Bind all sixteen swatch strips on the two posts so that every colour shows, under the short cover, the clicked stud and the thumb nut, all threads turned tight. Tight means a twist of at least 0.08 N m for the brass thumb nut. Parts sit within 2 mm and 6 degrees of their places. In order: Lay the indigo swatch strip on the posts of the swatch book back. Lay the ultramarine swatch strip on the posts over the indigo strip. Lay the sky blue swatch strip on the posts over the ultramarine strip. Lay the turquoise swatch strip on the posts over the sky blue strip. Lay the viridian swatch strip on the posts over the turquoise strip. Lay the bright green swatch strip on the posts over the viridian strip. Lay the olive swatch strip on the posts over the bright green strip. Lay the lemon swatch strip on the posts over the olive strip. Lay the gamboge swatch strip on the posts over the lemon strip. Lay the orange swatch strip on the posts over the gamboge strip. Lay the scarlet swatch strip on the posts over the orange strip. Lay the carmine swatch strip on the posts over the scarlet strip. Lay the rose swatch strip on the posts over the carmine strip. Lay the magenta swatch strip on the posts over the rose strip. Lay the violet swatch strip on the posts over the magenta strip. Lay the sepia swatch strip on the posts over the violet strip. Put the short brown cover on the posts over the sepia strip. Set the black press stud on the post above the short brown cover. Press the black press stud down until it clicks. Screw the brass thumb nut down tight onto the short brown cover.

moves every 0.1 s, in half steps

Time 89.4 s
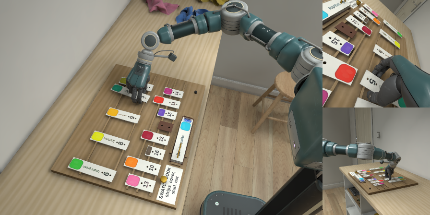C549 R492693434499600500463499407039t515520625i524573626m507574625r490541566l479539559e576623472

Rt500501500i500498500m500495500
Rt500505499i500496499m500498499
Rt501512497i499493498m499496498r500500498l500500498
Rt502519496i499491498m499493498r500500497
Rt502519496i499491498m499493498l501500497
R500498497m500492498r500500497
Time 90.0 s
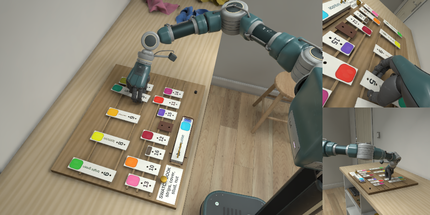C549 R492693434499600500463500407035t515521624i524571625m506572625r490541563l479539557e576623472

R500490497i499490498r500500497l501500498
R502478496500504500500l500500498
R505458491501516502500r500500497l500500498
R510446481501530502500e529464520
R529448453501544502500t501518496r500501497l500501498
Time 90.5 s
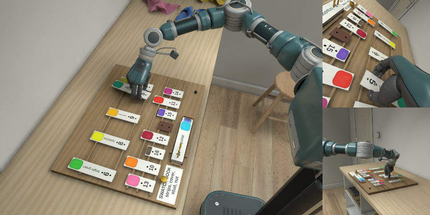C549 R493688433499600500456500410035t515521624i524571625m506571625r491540560l479539554e579619474

R544462425501550502500e539446520
R548474414501548502500e526444510
R543480420500544500500r499501499l500501499e509442498
R542486425499540498500e499454493
R543488426499540498500e496480495
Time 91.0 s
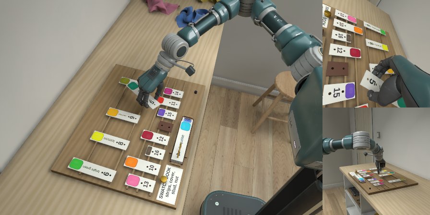C549 R503680414499600502422500437035t514521624i524571625m506571625r490542557l478541552e584605475

R543488426500540500500t502518496r500501499l500501499e493506498
R543486423500544500500e481530495
R548486414500550500500
R551482404501556502500
R554482399501556502500
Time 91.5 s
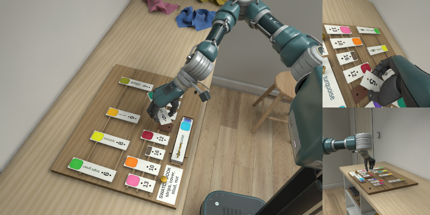C549 R515677394499600502404500473035t515521624i524571625m506571625r490543556l478542551e576608471

R553482400501556502500e398492413
R554488404500558500500e394488396
R548496417501554502500
R538510436501546502500e423504400
R524518460502534499500e450504420
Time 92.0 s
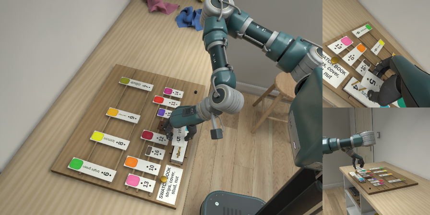C549 R527675371499600503402498518035t515521624i524571625m506571625r490543556l478542551e551607446

R513520481502520499500e474504459
R505514496e492506484
hold
hold
hold
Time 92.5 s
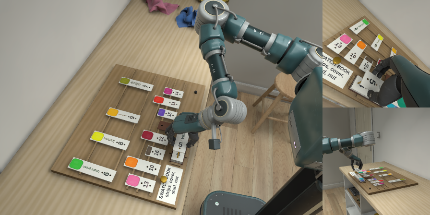C549 R528678370499600503404499527035t515521624i524571625m506571625r490543556l478542551e548608441

R502500496
hold
hold
R500500497
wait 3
R503502497500502500500
R502504496502502499500
R502508496
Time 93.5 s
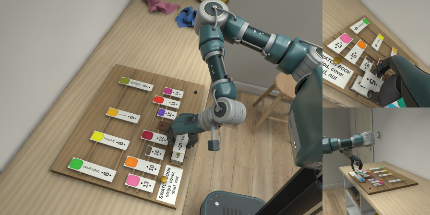C549 R528679369500600504404499528035t515521624i524571625m506571625r490543556l478542551e547609440

R502510496
R503512497
R503512497
R502512499
R502512499
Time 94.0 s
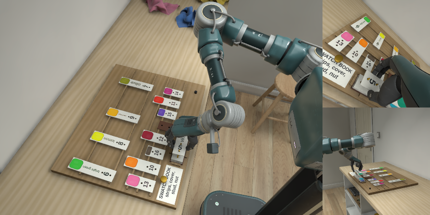C549 R528682369500600504404499528035t515521624i524571625m506571625r490543556l478542551e547611440

R500512497
R502510496
R503510497
R503512497
R502512499
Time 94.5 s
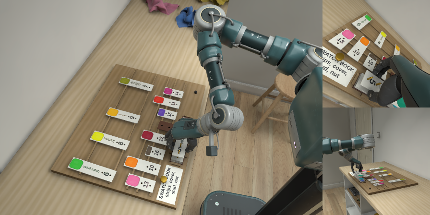C549 R528685369500600504404499528035t515521624i524571625m506571625r490543556l478542551e546613439

R500512497
R502512499
R503512497t503518496
R503512497
R502512496e498500494
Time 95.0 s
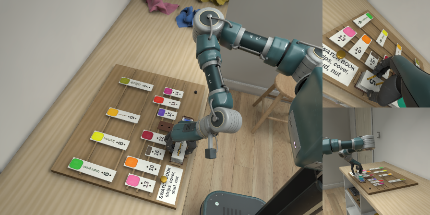C549 R528688369500600504404499528035t515521624i524571625m506571625r490543556l478542551e546615439

R500512497e499500498
R502510499
R502510499
hold
hold
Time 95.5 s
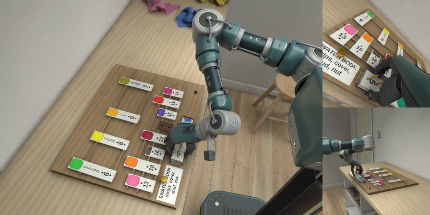C549 R528691369500600504404499528035t515521624i524571625m506571625r490543556l478542551e546616438

hold
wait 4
R502500499t501513498i499493499m500495498
R502502499t500504500i500498500m500498500
Rt500499500i500501500m500501500
R502502499t500499500i500501500m500502500
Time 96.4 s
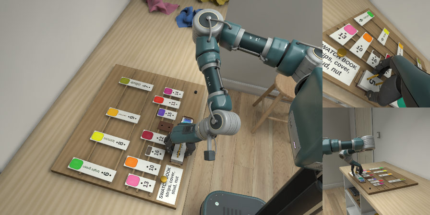C549 R528691369500600504404499528037t515520625i524572626m507572626r490543556l478542551e546616438

Rt500498500i500502500m500502500
R503498497t500498500i500503500m500502500
R503488497m500502500
R503476497500496500500i500502500m500502500r500499502l500499501
R502458499500484500500r500497503l501498505
R499440496500470500500t500501500r500498506l500499503
